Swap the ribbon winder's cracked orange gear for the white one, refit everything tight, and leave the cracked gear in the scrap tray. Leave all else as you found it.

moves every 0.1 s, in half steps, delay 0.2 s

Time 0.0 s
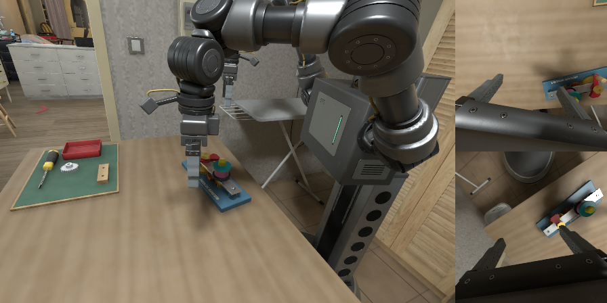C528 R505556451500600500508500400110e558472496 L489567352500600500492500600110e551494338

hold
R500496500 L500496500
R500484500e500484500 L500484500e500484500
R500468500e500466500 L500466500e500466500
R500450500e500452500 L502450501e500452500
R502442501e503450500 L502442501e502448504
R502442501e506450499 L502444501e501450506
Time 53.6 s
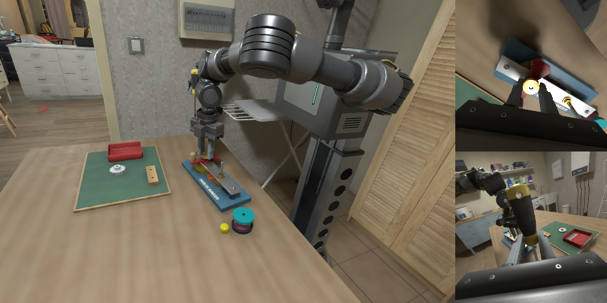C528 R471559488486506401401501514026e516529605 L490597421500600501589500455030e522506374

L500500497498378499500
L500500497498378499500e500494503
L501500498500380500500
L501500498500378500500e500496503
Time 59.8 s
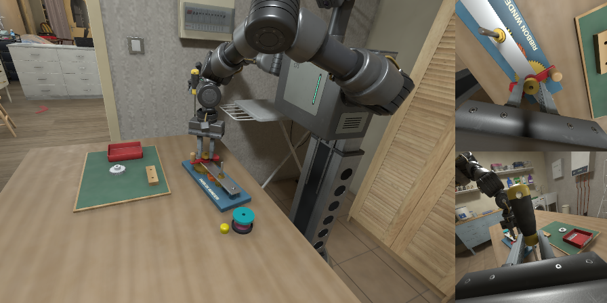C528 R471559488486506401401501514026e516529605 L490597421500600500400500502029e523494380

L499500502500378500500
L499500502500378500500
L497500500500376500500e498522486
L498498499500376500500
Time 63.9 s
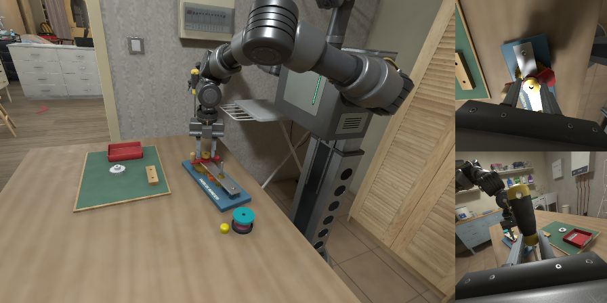C528 R471559488486506401401501514026e516529605 L490597421500600500600500491038e523497378

L500498500500622500500
L500500500500622500500e506474519
L502500501502622501500
L500500500502620501500e503488507
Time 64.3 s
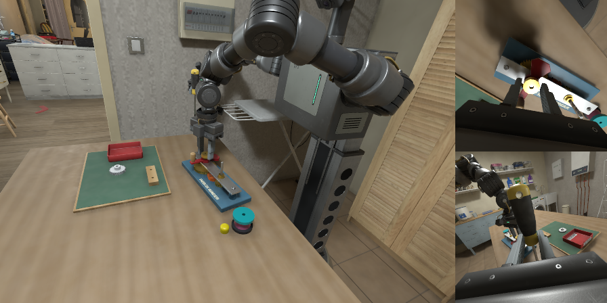C528 R471559488486506401401501514026e516529605 L490597421500600500560500420038e524492382

L500498500500622500500
L500500500500622500500e500502497
L500500500500622500500
L500500500500622500500e499504494
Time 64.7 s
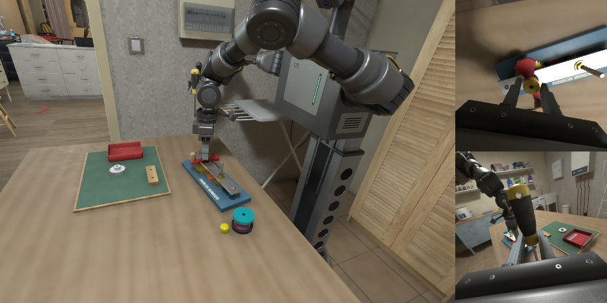C528 R471559488486506401401501514026e516529605 L490597421500600500483500401038e524490383

L500498500500622500500
L502500501500622500500e500502497
L501500498500624500500
L501500498500622500500e500504493
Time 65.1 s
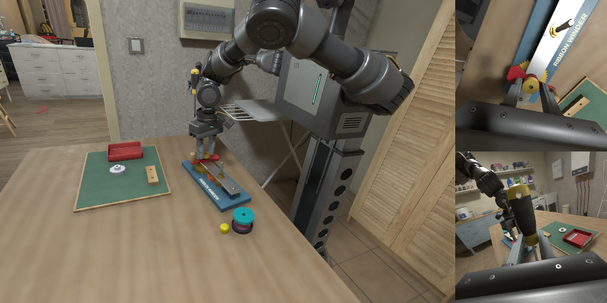C528 R471559488486506401401501514026e516529605 L490597421500600500416500445038e524490384

L501498498500624500500
L502500501500622500500e499506494
L502500501500620500500
L500500500501622498500
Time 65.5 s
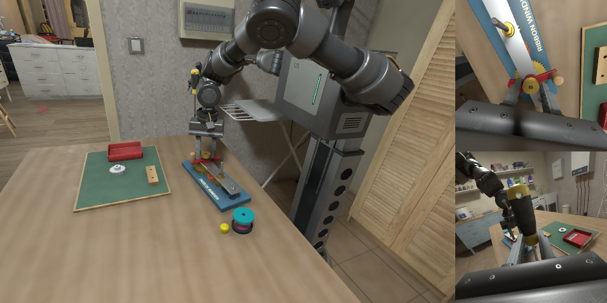C528 R471559488486506401401501514026e516529605 L490597421500600500403500525038e524490383

L501500498500600500500
L500498500500556500500
hold
hold
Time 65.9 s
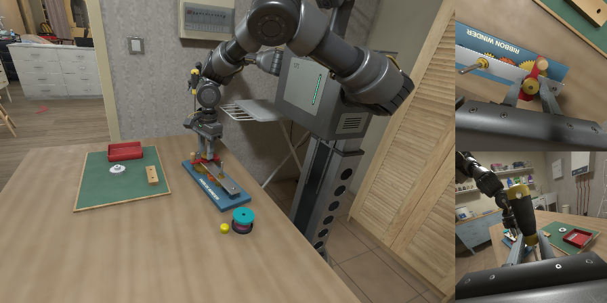C528 R471559488486506401401501514026e516529605 L490597421500600500443500583038e525488385

L501500498500500500462
hold
hold
hold
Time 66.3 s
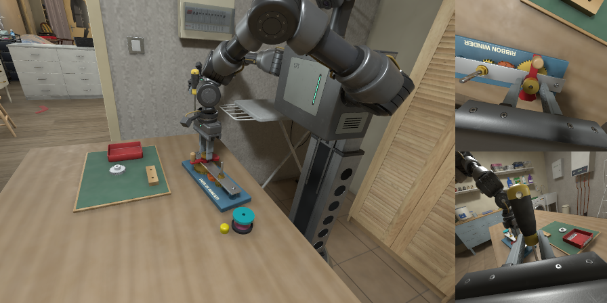C528 R471559488486506401401501514026e516529605 L490597421500600500446500584032e525488385

L500500500500474500500
L500500500500430500500
L500500500500396500500
L500500500500382500500
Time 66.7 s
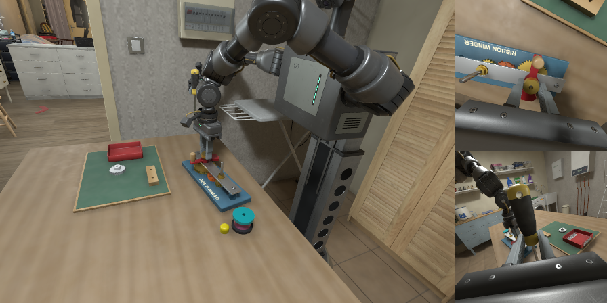C528 R471559488486506401401501514026e516529605 L490597421500600500438500578031e524489384

L500500500500378500500
L500500500500376500500
L500500500500376500500e495522487
L500500500500378500500
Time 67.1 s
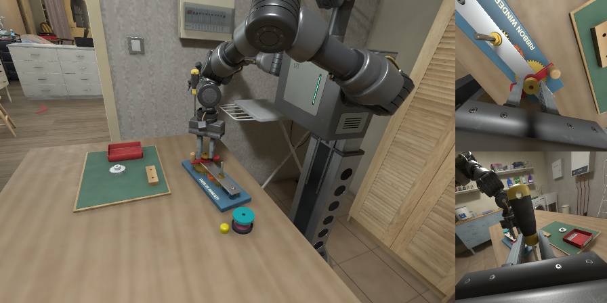C528 R471559488486506401401501514026e516529605 L490597421500600500401500511031e523494380

L500500500500380500500
L498500499500378500500
L498500499500378500500
L498500499500378500500
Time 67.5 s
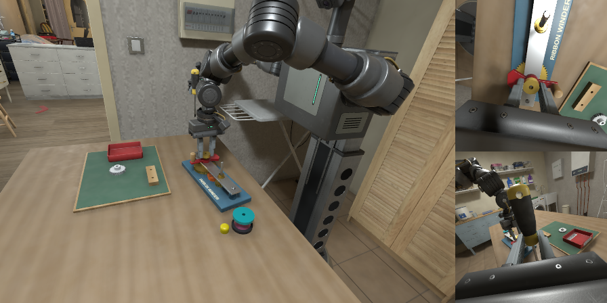C528 R471559488486506401401501514026e516529605 L490597421500600500424500435031e522499377

L498500499500376500500e496522492
L498500499500376500500
L498500499500378500500
L498500499500378500500e498508499
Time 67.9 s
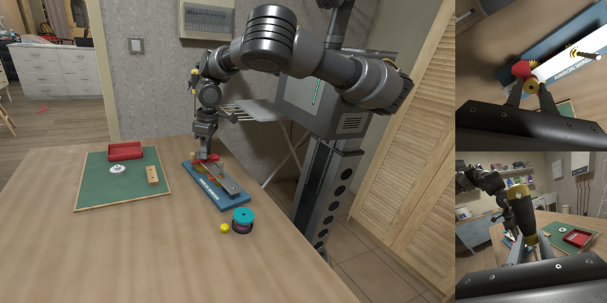C528 R471559488486506401401501514026e516529605 L490597421500600500497500400031e522504375

L498500499500380500500
L498500499499378502500e500494503
L498500499500378500500e502494501
L500500497500378500500
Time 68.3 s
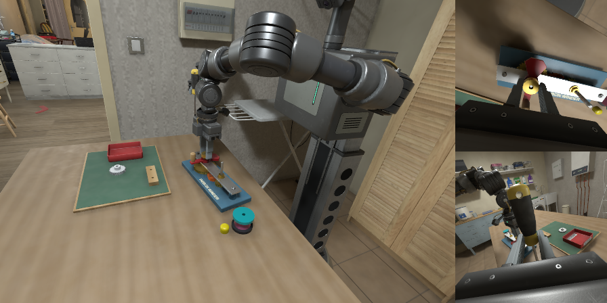C528 R471559488486506401401501514026e516529605 L490597421500600500571500430031e522506374

L500500497500380500500e500496503
L500500497498378499500
L500500497498378499500e499496504
L501500498498376499500e499498504
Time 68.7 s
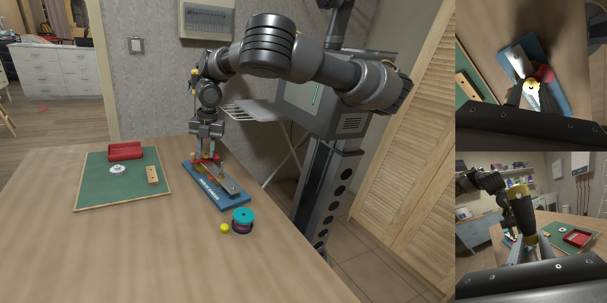C528 R471559488486506401401501514026e516529605 L490597421500600500600500504031e522505374

L501500498500378500500
L501500498500378500500e500496503
L501500498500378500500
L500500500500378500500e498506499
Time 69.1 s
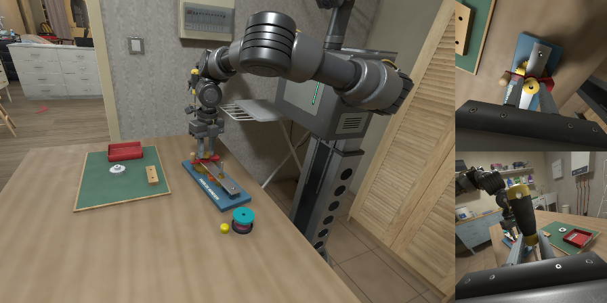C528 R471559488486506401401501514026e516529605 L490597421500600500565500576031e522506373

L500500500500402500500
L500500500500446500500
hold
hold
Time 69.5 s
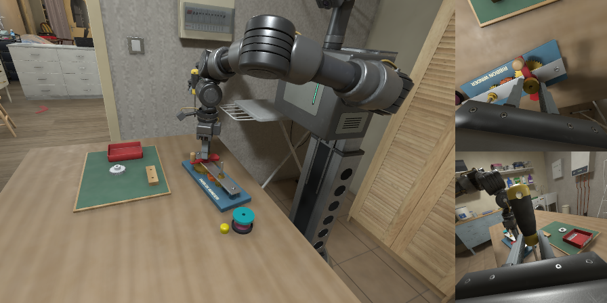C528 R471559488486506401401501514026e516529605 L490597421500600500498500600031e521507373

hold
L501500498500500500510
L501500498500500500507
hold
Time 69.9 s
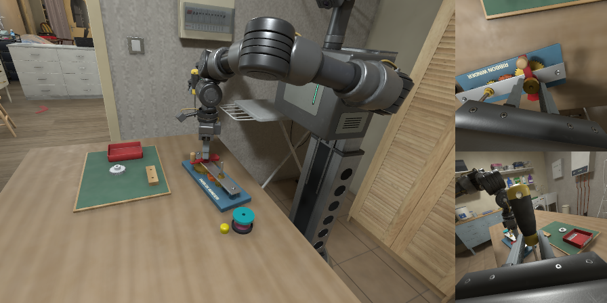C528 R471559488486506401401501514026e516529605 L490597421500600500496500600033e521507373

hold
L500500500500524500500
L500500500500566500500
L500500500500602500500
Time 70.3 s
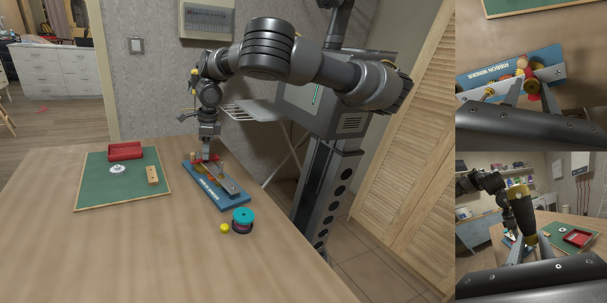C528 R471559488486506401401501514026e516529605 L490597421500600500500500600038e521507373

L500500500500618500500e504472512
L502500501500620500500
L500498500500620500500
L500498500500620500500
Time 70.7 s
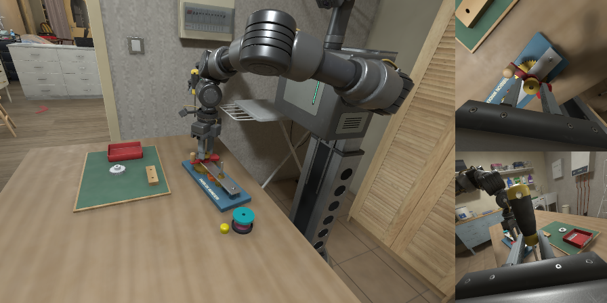C528 R471559488486506401401501514026e516529605 L490597421500600500567500575038e522503375

L500500497500618500500e505472513
L501500498500618500500
L500500500500620500500
L500498500500620500500
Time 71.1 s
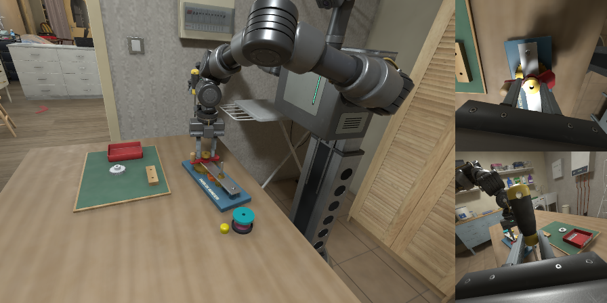C528 R471559488486506401401501514026e516529605 L490597421500600500600500504038e523498377

L500500500500618500500e504474518
L500500500500620500500
L500500500500620500500
L502498501500618500500e506474519
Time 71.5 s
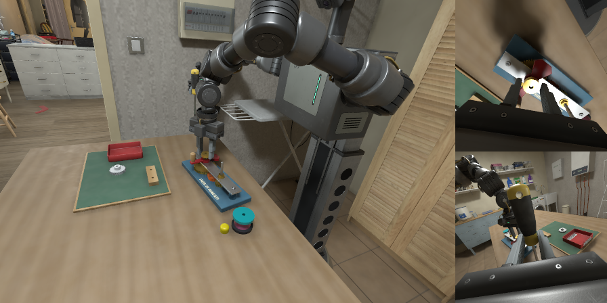C528 R471559488486506401401501514026e516529605 L490597421500600500572500430038e523493381

L500498500502618501500e505484511
L500500500502620501500
L500500500500620500500e500504497
L500500500500620500500
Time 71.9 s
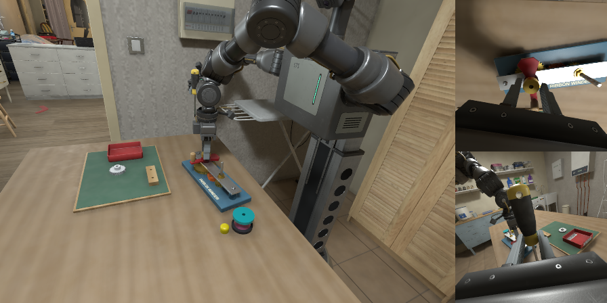C528 R471559488486506401401501514026e516529605 L490597421500600500500500400038e524490383

L500500500500618500500e499506494
L500500500500620500500
L502498501500620500500e500502497
L500498500500622500500
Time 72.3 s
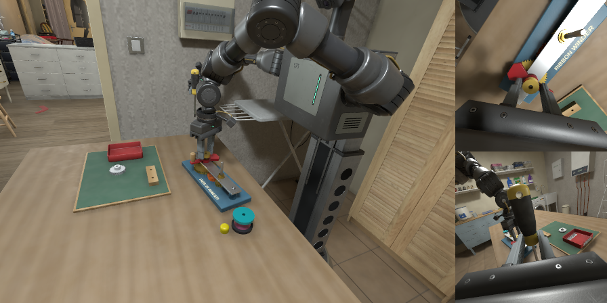C528 R471559488486506401401501514026e516529605 L490597421500600500428500430038e524490383

L501500498500620500500e499504494
L501500498500620500500
L502500501500618500500e499506494
L500500500500596500500
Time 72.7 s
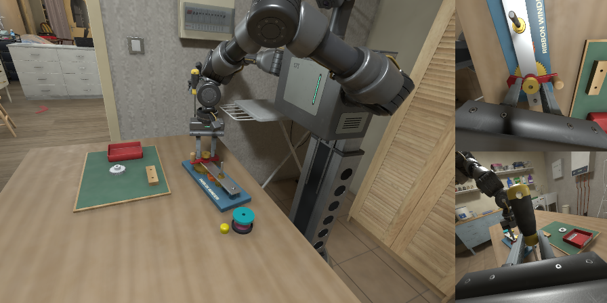C528 R471559488486506401401501514026e516529605 L490597421500600500400500504038e524490383

L500500500500552500500
hold
hold
L503500500500500500462
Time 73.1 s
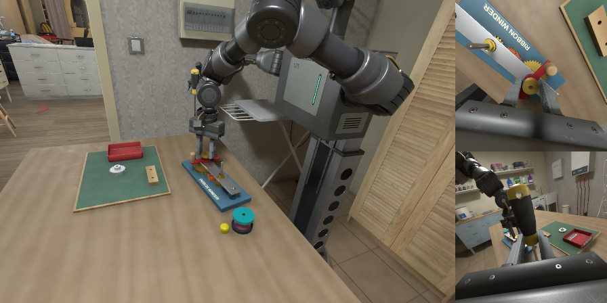C528 R471559488486506401401501514026e516529605 L490597421500600500411500546038e524490383

hold
hold
hold
hold
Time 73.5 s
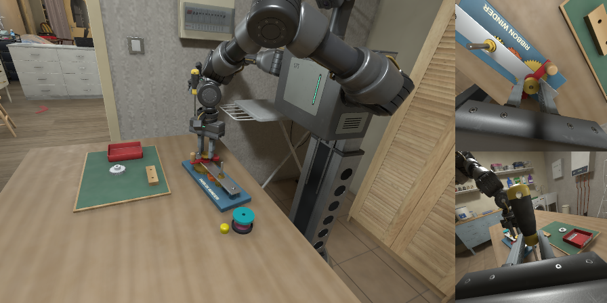C528 R471559488486506401401501514026e516529605 L490597421500600500411500547029e524490383

hold
L500500500500476500500
L500500500500434500500
L500498500500398500500
L498498499500386500500
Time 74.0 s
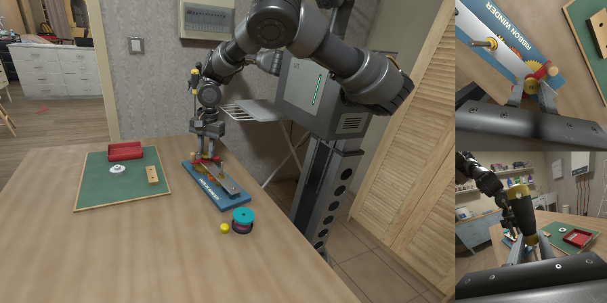C528 R471559488486506401401501514026e516529605 L490597421500600500405500530029e524491382

L498498499500384500500
L498498499500382500500
L498498499500382500500
L498498499500382500500
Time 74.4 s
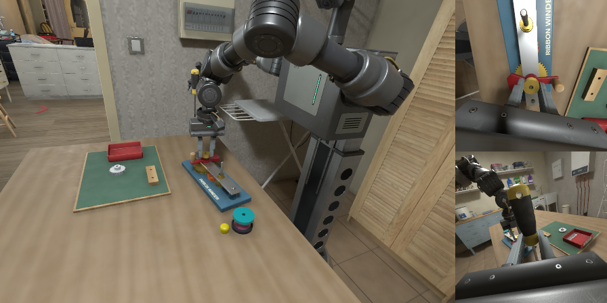C528 R471559488486506401401501514026e516529605 L490597421500600500411500455029e523496379

L498498499500382500500
L498498499500382500500
L498498499500382500500e498518489
L498498499500382500500
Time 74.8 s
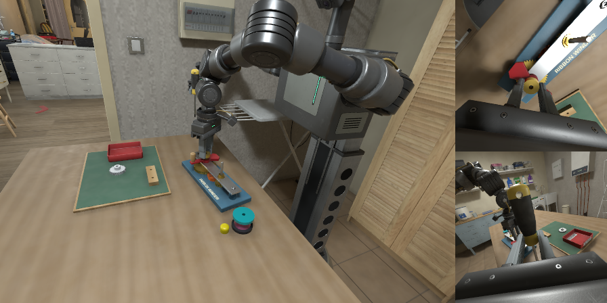C528 R471559488486506401401501514026e516529605 L490597421500600500469500405029e522502376

L498498499500382500500
L498498499500384500500e499508494
L498496499500384500500e500498500
L500496500500382500500
